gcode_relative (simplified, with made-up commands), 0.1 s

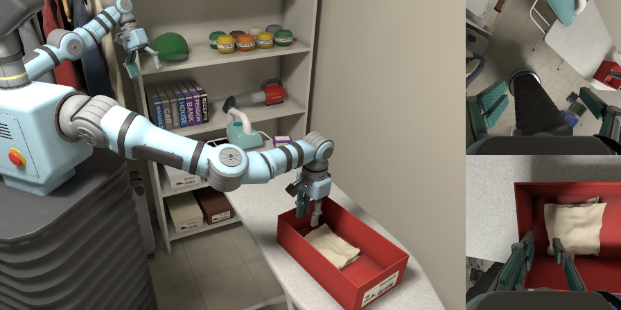R 289 -643 967, 6 2 -100, -57 -82 -5, 34. L 520 17 1236, -8 -34 -94, -12 -93 35, 120. Camera -481 -766 1624, 78 36 -52, 40 -92 -3

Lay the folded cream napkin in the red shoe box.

T1 G91 G1 X4.5 Y7.1 Z0.1 A0.0 B0.0 C0.0 S34.7
